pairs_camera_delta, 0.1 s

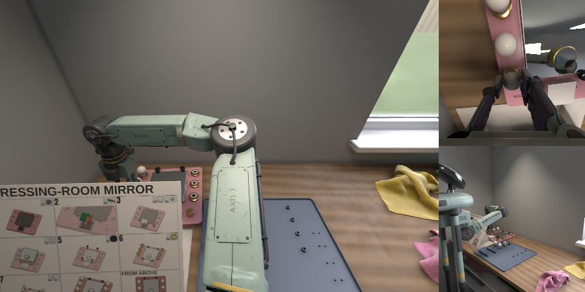R -315 160 617, 0 83 56, 100 5 -7, 34. Base. Camera 549, 0 -83 -56

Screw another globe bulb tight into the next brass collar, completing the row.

position x=+0 y=+2 z=+1 rotation rx=+0.0 ry=+25.3 rz=+17.3 grip=-4 | base forward=+0 left=+0 turn_left=+0.0
